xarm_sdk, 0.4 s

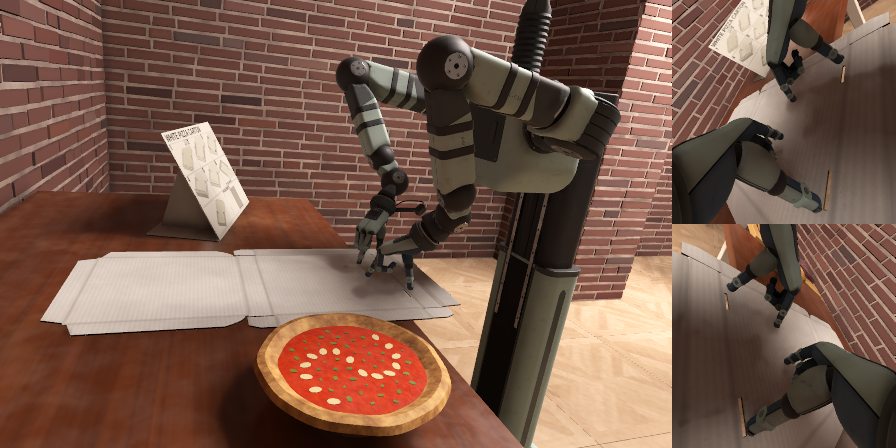R 339 -56 832, 4 4 -100, 79 61 6, 57, tips 13 -9 104, 13 84 105, 5 36 62, -9 33 56. L 343 72 830, 6 -4 -100, -79 61 -7, 58, tips 13 9 104, 13 -86 105, 5 -37 63, -9 -34 56. Base. Camera 745 879 1207, -30 -91 -29, -95 29 10
right.set_servo_cartesian([339.4, -55.9, 831.9, 176.8, -0.7, 127.4])
right.set_gripper_position(597)
right.move_thumb(13.2, -9.0, 103.8)
right.move_index(12.7, 84.3, 105.0)
right.move_middle(4.9, 36.2, 62.3)
right.move_ring(-8.5, 33.5, 55.6)
left.set_servo_cartesian([342.7, 71.6, 830.2, -175.9, 0.1, -127.6])
left.set_gripper_position(611)
left.move_thumb(12.6, 9.4, 103.6)
left.move_index(12.9, -85.8, 104.9)
left.move_middle(5.3, -36.5, 62.6)
left.move_ring(-8.7, -33.6, 55.6)
base.move(0.0, 0.0, 0.0)

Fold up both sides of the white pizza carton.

right.set_servo_cartesian([338.0, -99.4, 835.6, 171.1, -0.6, 136.1])
right.set_gripper_position(367)
right.move_thumb(12.7, 7.7, 92.0)
right.move_index(12.7, 71.6, 93.7)
right.move_middle(4.9, 36.1, 62.2)
right.move_ring(-8.6, 33.5, 55.5)
left.set_servo_cartesian([339.1, 111.2, 832.7, -170.5, 0.2, -135.9])
left.set_gripper_position(363)
left.move_thumb(12.6, -7.8, 92.8)
left.move_index(12.9, -72.1, 94.5)
left.move_middle(5.4, -37.1, 62.2)
left.move_ring(-8.6, -34.2, 55.2)
